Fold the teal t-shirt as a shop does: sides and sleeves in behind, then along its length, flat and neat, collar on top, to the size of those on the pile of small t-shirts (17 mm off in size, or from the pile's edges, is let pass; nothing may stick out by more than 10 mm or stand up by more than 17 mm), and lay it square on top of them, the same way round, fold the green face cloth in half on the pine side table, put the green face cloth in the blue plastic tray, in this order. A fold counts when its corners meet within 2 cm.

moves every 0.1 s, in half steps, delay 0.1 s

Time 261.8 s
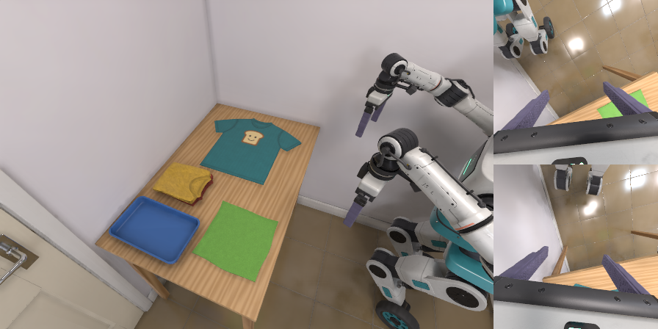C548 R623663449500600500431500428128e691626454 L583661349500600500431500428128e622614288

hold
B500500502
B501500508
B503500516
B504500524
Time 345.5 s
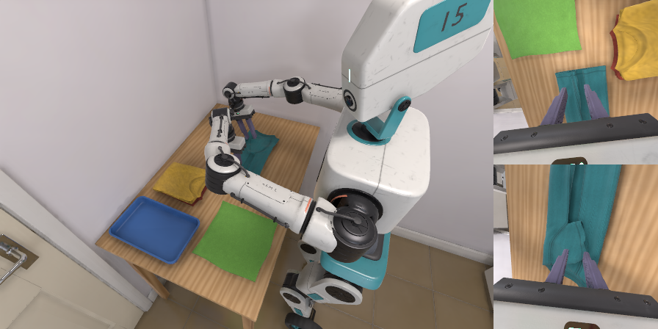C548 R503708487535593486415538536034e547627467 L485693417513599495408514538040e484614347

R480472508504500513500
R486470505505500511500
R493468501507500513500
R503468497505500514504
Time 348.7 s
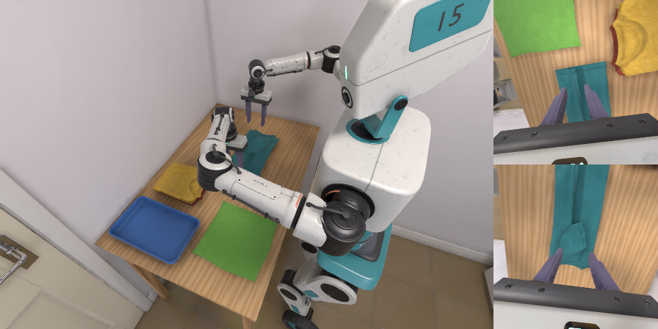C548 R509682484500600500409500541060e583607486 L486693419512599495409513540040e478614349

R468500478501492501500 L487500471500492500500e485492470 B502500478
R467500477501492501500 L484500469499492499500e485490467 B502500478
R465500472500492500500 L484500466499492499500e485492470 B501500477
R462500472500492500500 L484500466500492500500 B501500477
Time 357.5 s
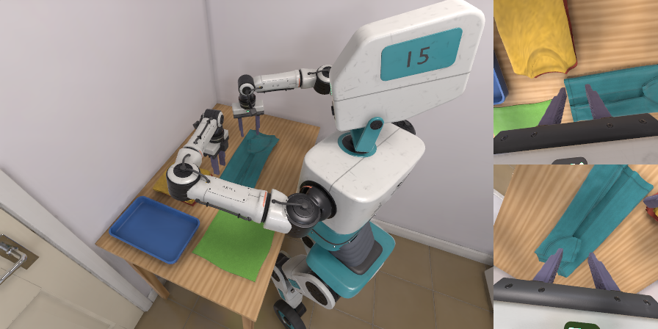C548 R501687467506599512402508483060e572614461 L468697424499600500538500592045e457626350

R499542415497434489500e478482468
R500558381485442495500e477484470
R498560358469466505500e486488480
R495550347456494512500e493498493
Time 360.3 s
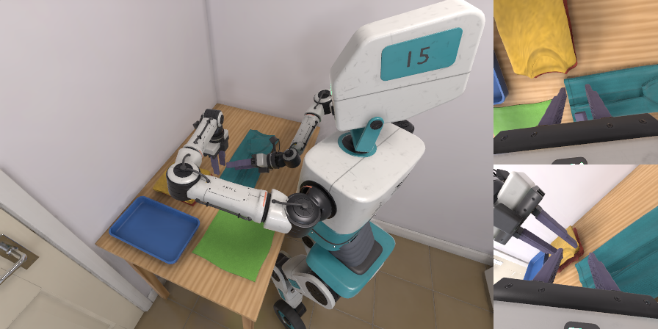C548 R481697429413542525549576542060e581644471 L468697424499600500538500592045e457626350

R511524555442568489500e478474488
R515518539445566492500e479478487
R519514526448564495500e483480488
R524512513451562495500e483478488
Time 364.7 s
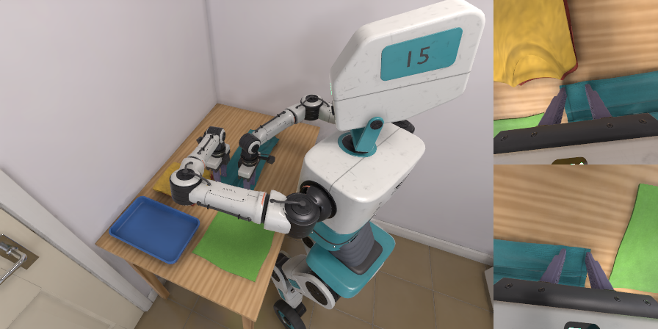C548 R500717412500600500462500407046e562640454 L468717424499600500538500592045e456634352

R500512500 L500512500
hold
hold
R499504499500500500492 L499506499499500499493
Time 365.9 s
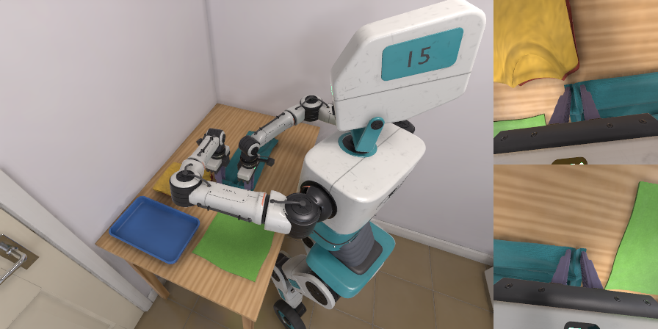C548 R500718410500600500462500407016e561640453 L468718423499600500538500592016e456634351

R499506496500500500495 L497508494499500499494
L497508494
R499506499499500499495 L497508494500500500496
R499506496 L497508491
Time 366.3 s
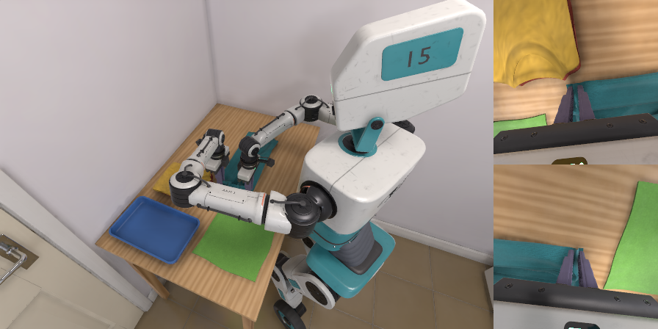C548 R500718410499600500462500407007e561640452 L467718423500600500538500592008e456634350

R499506496
R499506496 L496508493
R499506496
L497508494
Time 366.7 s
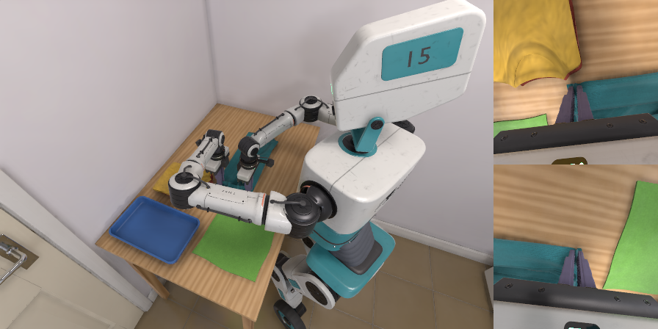C548 R499718409500600500462500408007e560640452 L467718422500600501538499592008e456634349

hold
hold
R500498494 L497500491497500500500
R499490493497500500500 L496492490496500501500
R497480491496500501500 L496482490496500501500
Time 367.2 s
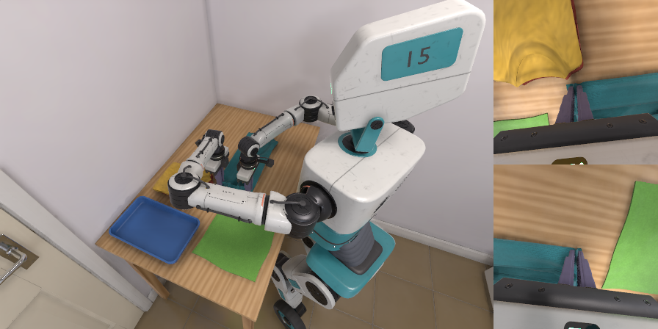C548 R499718408500600500462500408007e560640452 L467718421500600500538500592008e456634349

R497472491496500501500 L497472494496500501500
R497470491 L496468493496500501500
R496468493497500503500 L496468493496500501500
R496468490496500501500 L497468491496500501500
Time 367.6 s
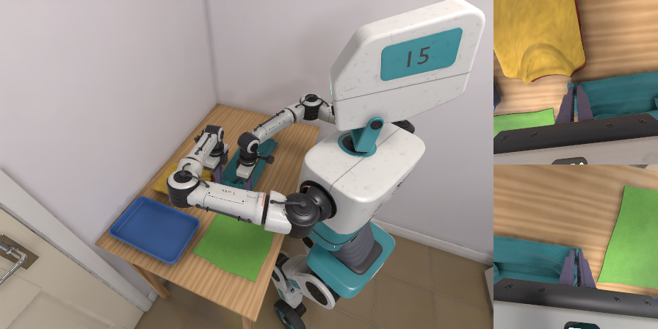C548 R499712407499600497462497408007e560638452 L466712419499600497538504592008e456632348

R496468490496500501500 L496468490496500501500
R496470490496500501500 L496470490
R496470490 L496472490496500501500
R495472489496500501500 L495472489494500503500
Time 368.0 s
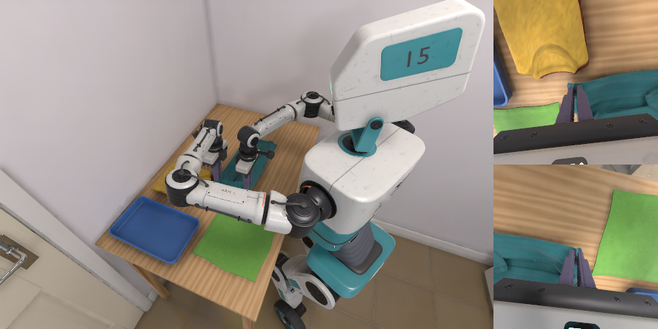C548 R498705405497600494462494408007e561636452 L465705417498600494538506592008e455629347

R495472486494500503500 L495472489494500503500e503476500
R495474486494500503500e500484500 L495474486494500503500e502480496
R493474484494500503500 L493472484494500503500e501486499
R492472480493500501500 L492472480494500503500
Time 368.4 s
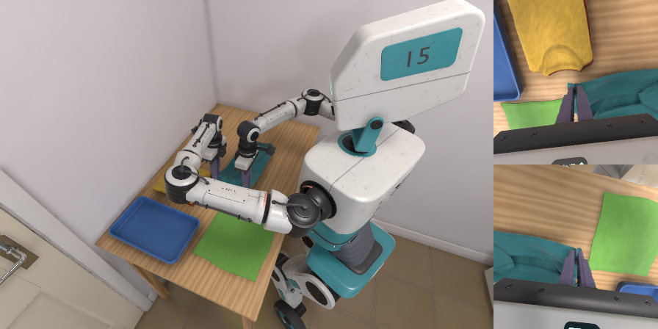C548 R496699402496599490462490408007e560633452 L464699414496599490538511592008e456625347

R492472480493500501500 L492472480494500503500
R492472480494500503500 L492474480493500501500
R492474480494500503500 L492474480493500501500
R492474480494500503500 L492474480494500503500
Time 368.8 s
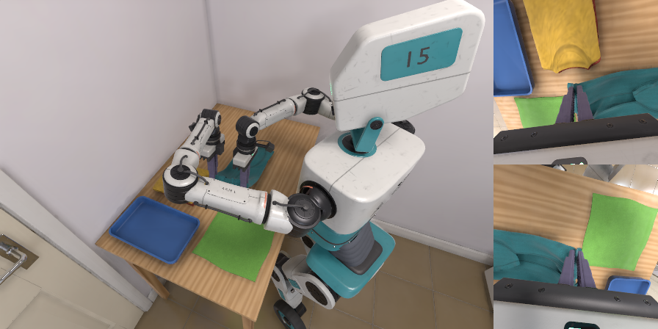C548 R495692397494599486462485409007e560631451 L462693410494599486538515591008e456622345

R492474480494500503500 L492474480494500503500
R492476480494500503500 L492474480494500503500
R493478481494500503500 L492478483494500503500
R492480483494500503500 L492480483491500503500
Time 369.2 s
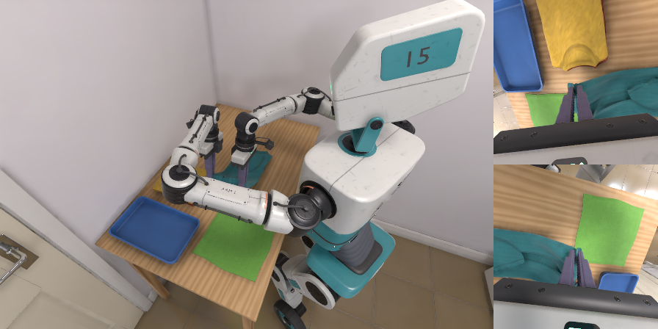C548 R493688393493598482463481409007e559629449 L461688406492598482538519591007e456620344

R493480484494500503500 L493480484491500503500
R495482486491500503500 L495482486494500503500
R495486489 L496486487494500503500
R497492494496500501500 L497492494
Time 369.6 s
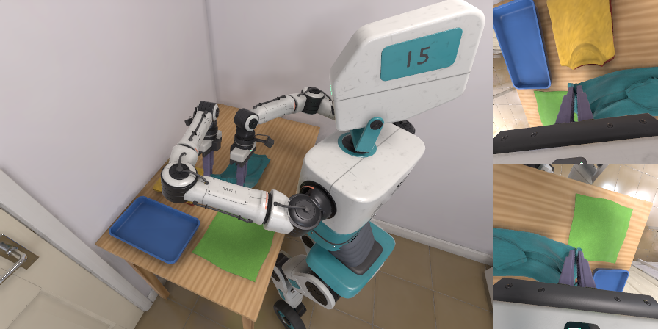C548 R491683390491597477463475410007e558629448 L459683402490597477537525590007e456618343

R500498497499500501500 L499498499
R500500500
hold
hold
R504498507501500499500 L504498507503500500500
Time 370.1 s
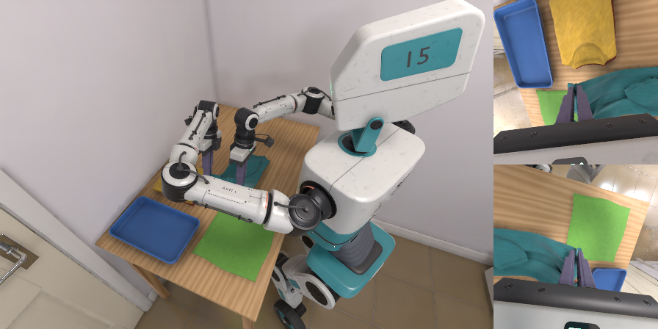C548 R491682389490597476463474411007e558629448 L459682402490597476537526589007e456618343

R508496514504500499500 L508496514506500497500
R509492519506500497500 L511492520506500497500
R511490520506500497500 L512492521506500497500e504490510
R514490523506500497500 L512490524506500497500
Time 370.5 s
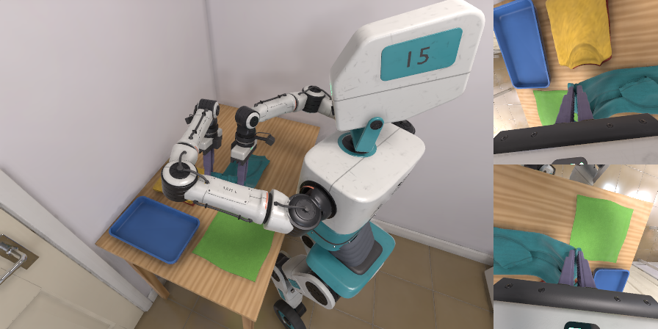C548 R493681392491597479463477410007e559628449 L460682404491597479537523590007e457618344

R515492527506500497500 L514490526506500497500
R513492529506500497500 L514492526506500497500
R515492527506500497500 L514494526506500497500
R514494526506500497500 L513494529507500499500
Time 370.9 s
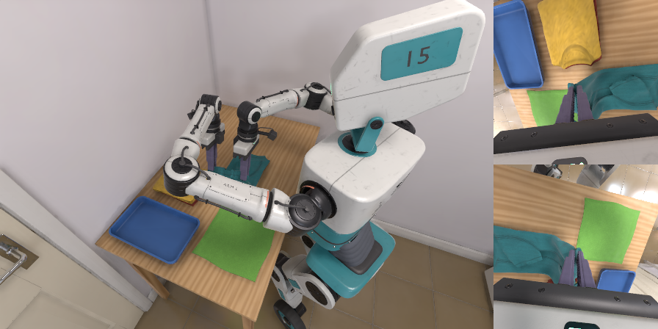C548 R496679397493598483463482409007e561625452 L463680410493598483538518591007e458616347

R512498530506500497500e510486510 L515498530507500499500
R512502530 L512500530
R513504529501500499500 L511504529
R513506531 L513506531
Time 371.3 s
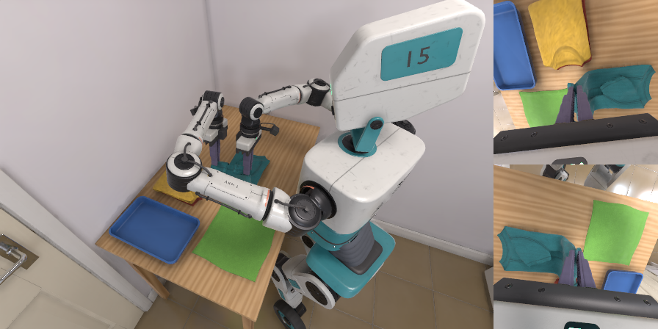C548 R498678403494599487462486408007e563623455 L466679415494599487538514591007e459616351

R512510533 L513510531
R513512531 L513512531
R515514533 L512514533
R513516531 L513514534e513500529
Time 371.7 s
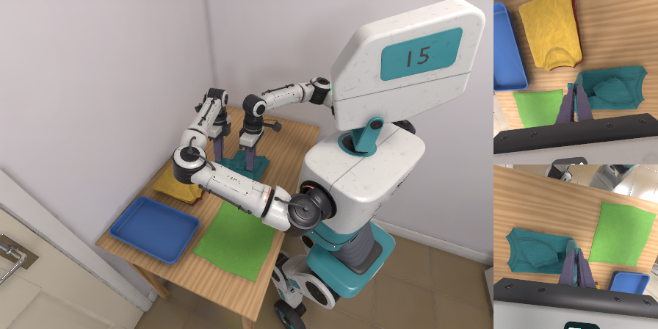C548 R501680410495599487462486409007e567625459 L469681423494599487538514591007e461617358

R513516531 L513516531e515500533
R512516530 L512518530
R512520530499500501500 L511520529499500501500
R511524529496500501500 L511524529
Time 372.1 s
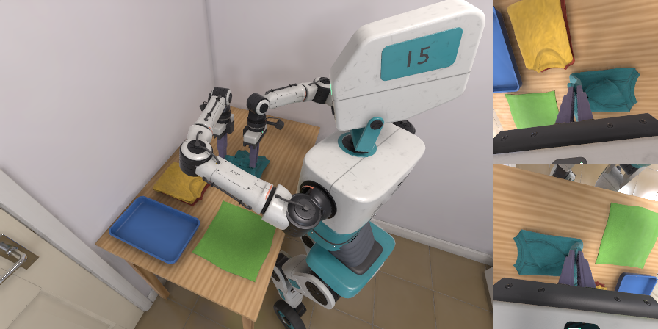C548 R504683416495599487462486408007e572628464 L472684429494599487538514591007e464618365

R512526530 L512526530497500503500
R512528527497500500500 L512528527496500501500
R512528527496500501500 L512528527
R511528526 L511528526499500501500
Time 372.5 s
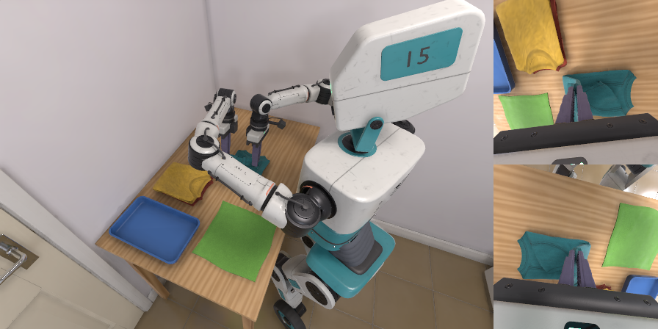C548 R507690424494599484462483409007e577632469 L475690436493598484538517591007e468621373

R511528526497500503500 L511528526497500503500
R509526524497500503500 L509526524497500503500
R508524523 L509526521497500503500
R508524520497500500500 L508524520
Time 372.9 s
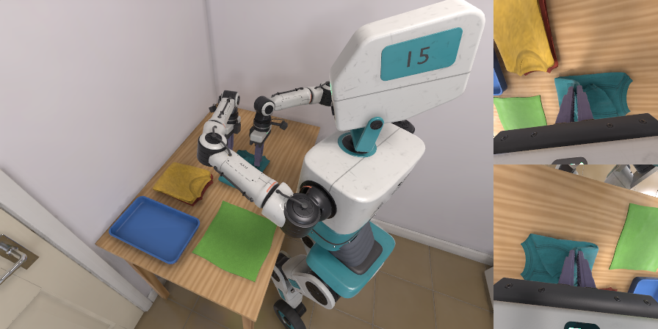C548 R509696429492598482463480409007e583637472 L477696442492598482537520591007e473625380

R508524517496500501500 L508522520497500500500
R508522520 L507522519
R508522517497500500500e515508507 L507522519499500501500
R507520516497500500500e515506507 L507522516497500503500
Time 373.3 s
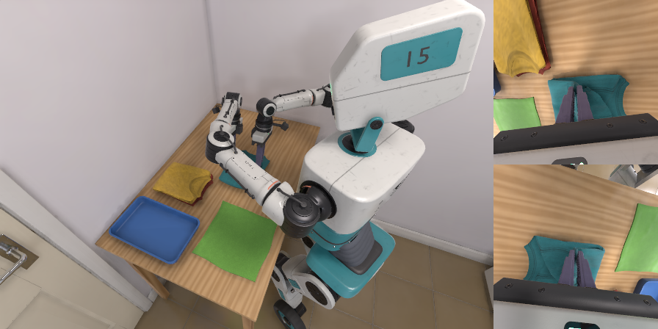C548 R511701433491598480463478410007e587640475 L479701446492598480537522590007e478629385

R507520516497500503500 L508520517
R507520516497500503500 L507520516499500501500
R507518516 L505518514497502503500
R505518514497500500500 L505518514
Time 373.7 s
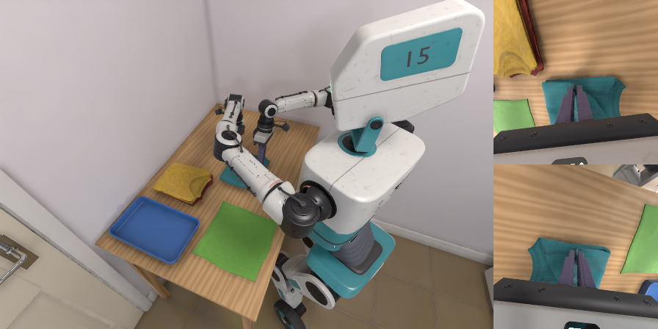C548 R513705437490597477463475410007e590642476 L480706450491597478537524590007e483632390

R504516513496500501500 L504516513499500501500
R504514510 L504514510499500501500
R503510509499500501500 L503510509497500503500
R503506506 L503506506
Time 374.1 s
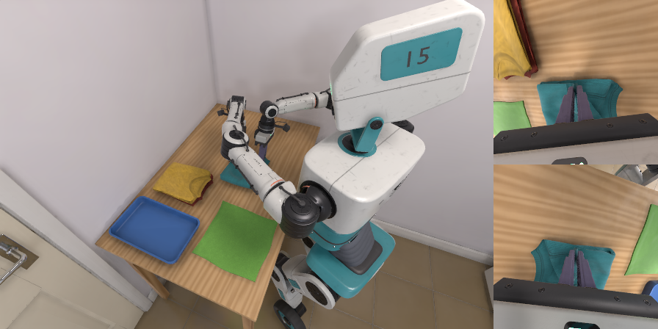C548 R514709440490596475464473411007e593645477 L481709452489596476537526589007e489635394

hold
hold
hold
hold
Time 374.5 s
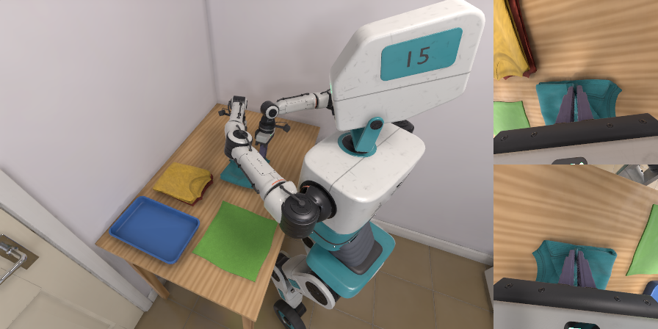C548 R514710440490596475464473411007e593645477 L482710453489596475537528589007e491636396

R500498500500500500540 L500498503499500499540
R500496503500500500540 L500496503499500499540
R501496504499500501540 L503496503500500500540
R501496504499500501540 L501496504500500500537
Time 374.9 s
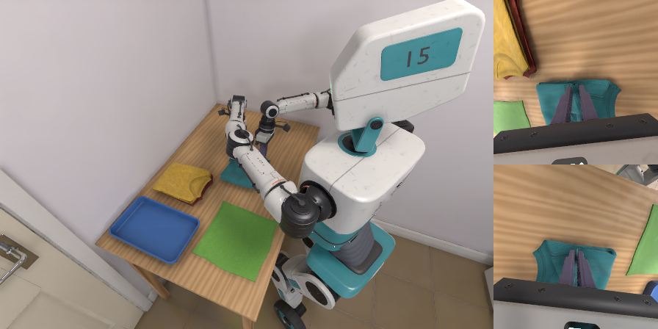C548 R514709441489596475464473411009e593645477 L482710454489596474537528589029e492636396

R501496501500500500535 L501496504
R500496503 L503498503
R501496504 L500498503
R501496504 L500496503
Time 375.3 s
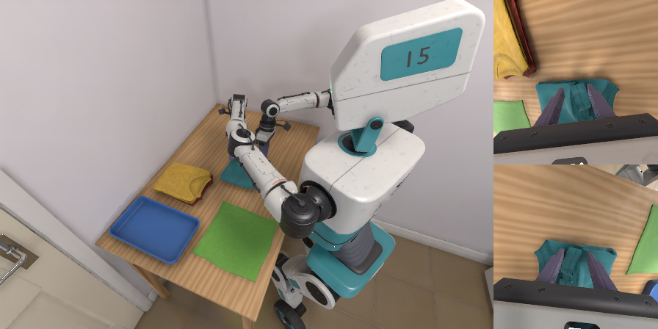C548 R514709441489596475464473411055e594645478 L482709454489596474537528589055e494636397

R501496504 L503496503
R501496504 L503496506
R503496509503500497500 L504494510504500499500
R505494514507500496503 L505494514509500497503
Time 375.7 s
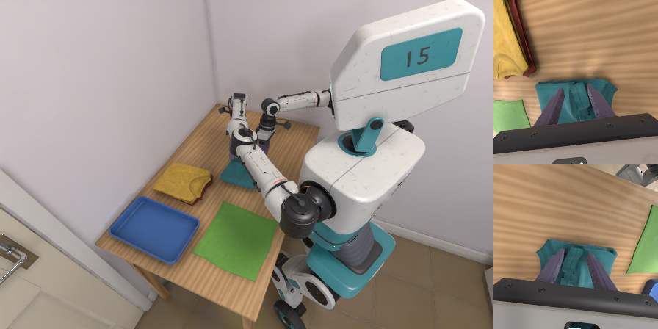C548 R515708443489596475464473411055e595645478 L483708455489596475537527589055e495636398

R507492519509500497500 L507492519509500497500
R509490521509500497500 L511492523509500497500
R511490523507500496495 L511490526509500497495
R509488521509500495500 L508488523509500495494
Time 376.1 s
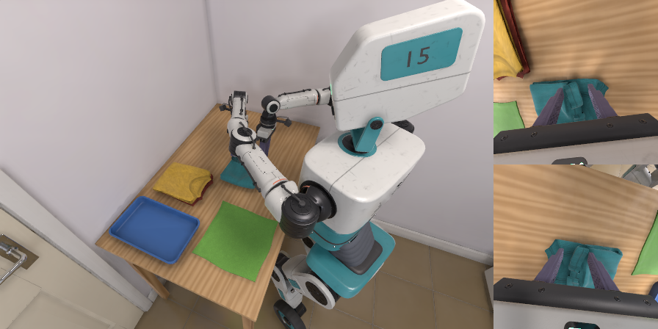C548 R516706447492598481463479409058e595642478 L484706460491598481537521590058e495635398

R507488519510500496500 L507488519509500495500
R504488513509500497504 L507486516509500497500
R503488509510500496514 L504486513510500496500e480480488
R501486504511500495500 L503486509511500495500e468478481
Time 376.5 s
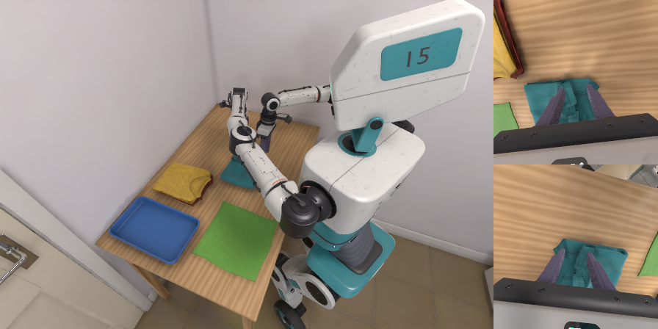C548 R518703450495599488462486408052e594639478 L486703464495599487538514591052e495633398

R500484503511500495500 L501484504511500495500e462484475
R501482504510500496500 L503482506511500495500
R501484504510500496503 L501484504510500496500
R500488503510500496486 L501488504510500496500
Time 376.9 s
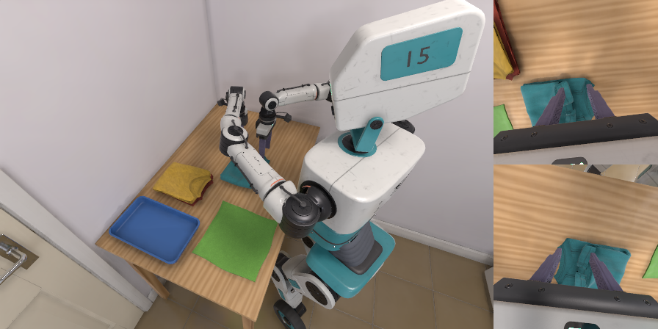C548 R518700451498600496462496408066e591635477 L486700465498600496538504592052e488630393

R499494501507500496500
R501498501 L500498500
hold
hold
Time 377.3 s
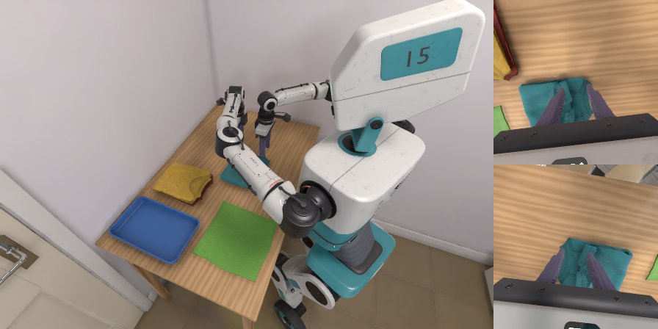C548 R518698452500600500462500407052e589633476 L487699466500600500538500592052e484628391

hold
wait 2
R499502496507500499505 L497502497509500497503
R496502490514500495500 L497502491516500493505
R492502486517500492500 L493502484517500492500
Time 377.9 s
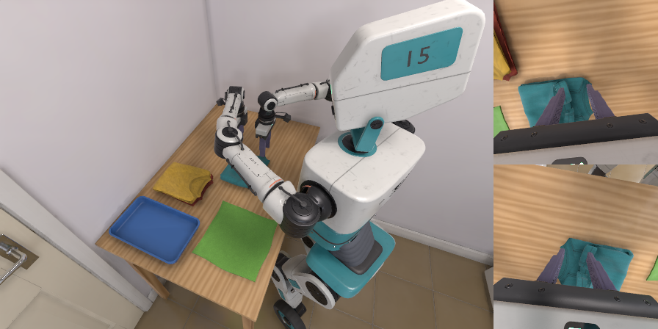C548 R518699452501600502462502408052e588633476 L487699465500600502538498592052e482628389

R493502484517500492507e465482478 L495502483517500492507
R495502483517500495500 L495504480517500492500
R493500481517500495503 L493504479517500492500
R492502480517500492500 L492502477516500493500
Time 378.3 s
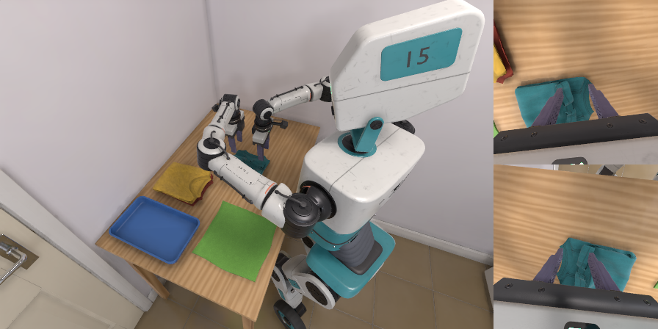C548 R517699448506599515462516409059e580630471 L485700462506599515538484591060e470629377

R492502480517500492500 L492502477516500493505
R493502481516500493500 L493504479517500492500
R493504481516500493505 L495506480517500492500e472508447
R495504486516500493500 L495504483516500493500
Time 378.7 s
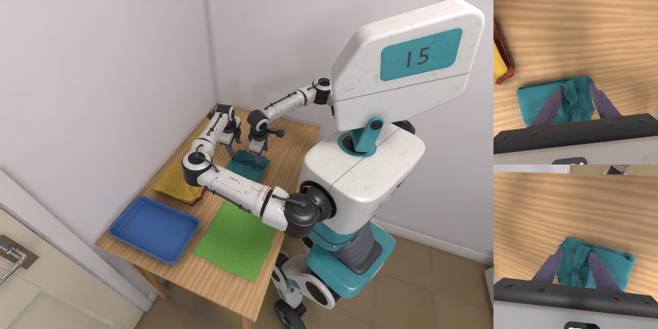C548 R515699444511595528464530412062e571628464 L484700457511595528537470588065e462632364

R496504487517500495500 L495504486516500493505
R497504494519500493500 L497508491516500490500
R497504497516500493500e473490465 L500506497514500492500
R499508499510500496500e482486476 L501510499510500496500
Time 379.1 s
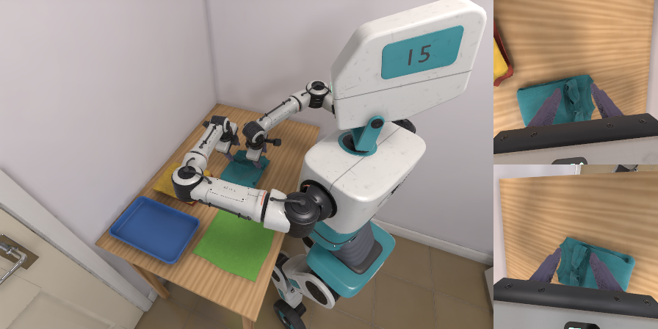C548 R514700441516590540466543417067e564628456 L483701454516590540534457584070e457635354

R500514500504500499506e490492487 L500514500506500497500
R501520501501500499500e496498493 L500520500
R500524500501500499500e494510494 L500524500501500499500
R500524500503500500497 L501524501
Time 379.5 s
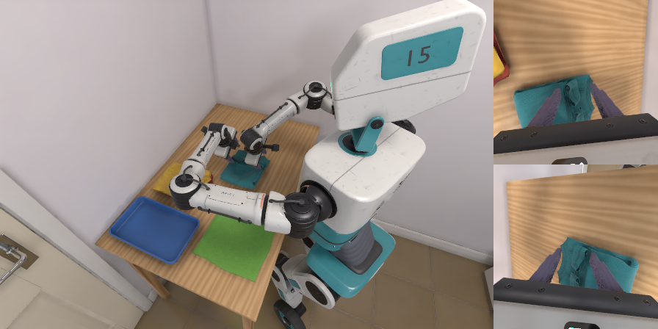C548 R514703441519588544466548419073e561626453 L483704454518588544533452581070e456638350

R501522501 L501522501503500500500
R501518501501500499500 L501520501
R501512501501500499507 L500510503503500500500
R501506504 L501504504
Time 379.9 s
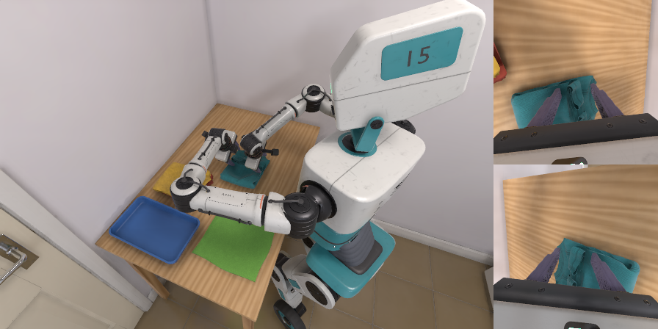C548 R514708441519587546467550420073e561629452 L483709454518587546533451581070e456640350

R503502509 L504502507
R505500514 L507500513
R508500517 L508500517
R508498520 L508498520
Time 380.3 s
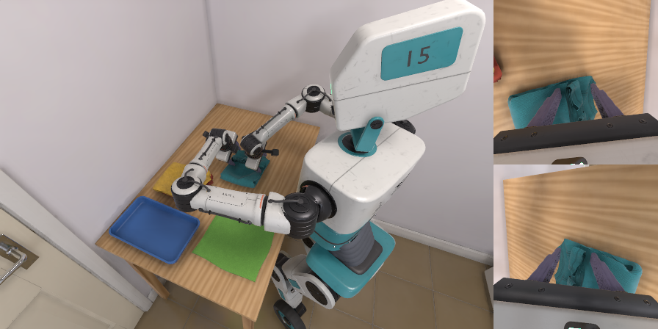C548 R515709443519587546467550420070e561629453 L484710456519587546533450580070e457641351

R508498520 L508498520
R507498519 L505498517
R505496514499500501500 L505496514497500500500
R507494513 L505494514
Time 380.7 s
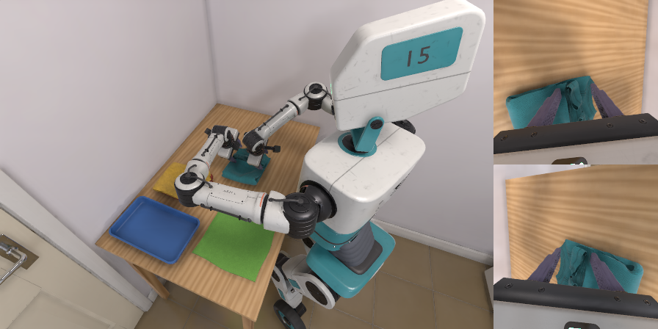C548 R516708447519587546467550420070e564628456 L485709460519587546533450580070e458641356

R505492514497500500500 L507492516499500501500
R505492514496500501500 L505492514497500503500e508486523
R505492514 L505492514
R504496510e508488506
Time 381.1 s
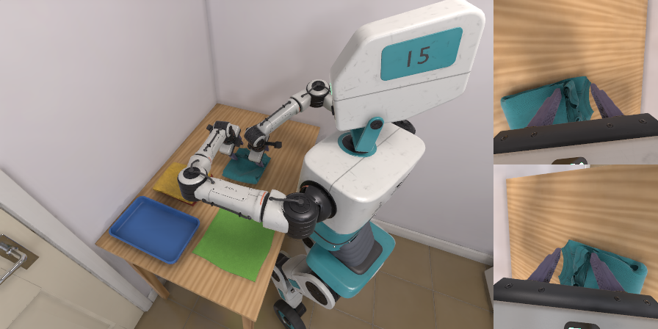C548 R518707450518588544466548419070e567628459 L487708463518588544534452581070e460640360

Re500492500
R501500499
hold
hold
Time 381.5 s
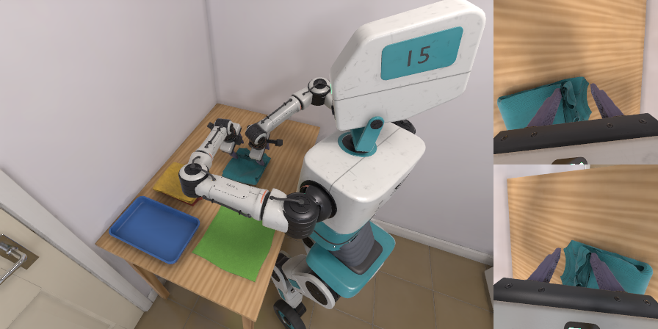C548 R518706452518588544466547419070e568626460 L487707464518588544534453581070e460638361

hold
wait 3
R496494493500500500495 L497492494500500500495
R492486486500500500490 L495484489500500500490
R491480481 L493478484
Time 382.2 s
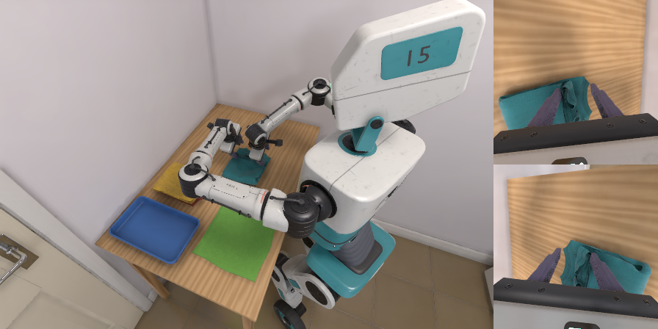C548 R518705450518588544466547419070e567626460 L487706463518588544534453581070e460638361

R492480480500500500485 L492476483500500500489
R491482479 L493480484
R492488480500500500489 L495486483499500499489
R492494483 L493494484
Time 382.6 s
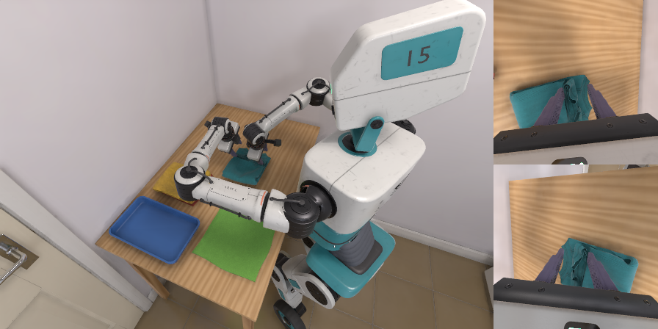C548 R516701446518588544466547419046e565625457 L485702459518588544534453581046e458636357

R493500484500500500489 L493500484500500500489
R495504486 L493504484
R493506484500500500489 L495506486500500500489
R493506484 L493506487
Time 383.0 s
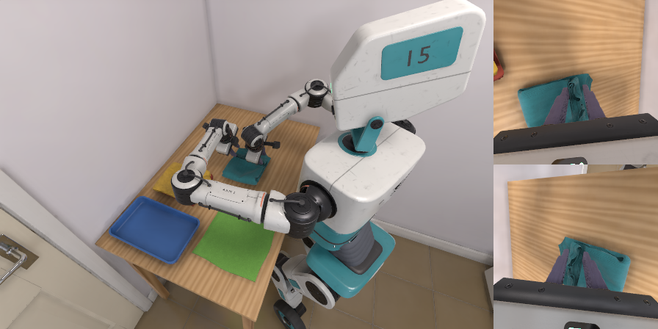C548 R514701443518588544466547419024e563625455 L484702456518588544533453582024e457636353

R495506489500500500489 L493508487499500501489
R496508490 L495508489
R496510490500500500489 L496510490500500500489
R496510493 L499510493
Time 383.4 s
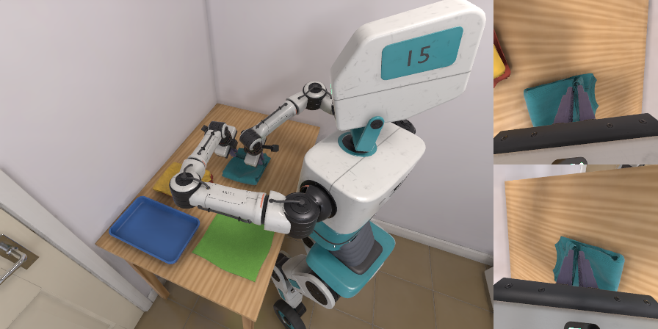C548 R513703440518588544466547419001e561626452 L483703453517588544534453582001e456637351

R499510496 L499510496
R500514500 L500512500
R501516501 L500514503
R501516504 L501516504
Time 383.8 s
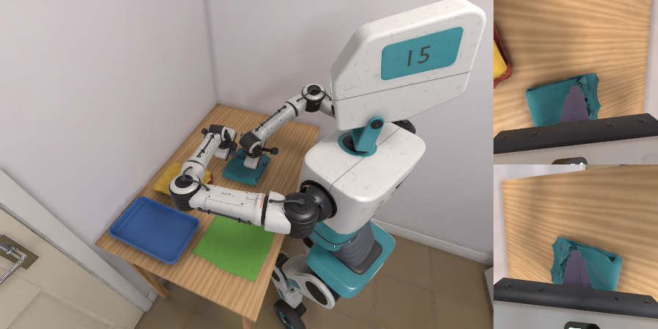C548 R513706439518588544466547419000e560628451 L482706453517588544534453582000e456638350

R501518504 L503518503
R501518504 L501520501
R501518501 L501520501
R501520501 L500520503
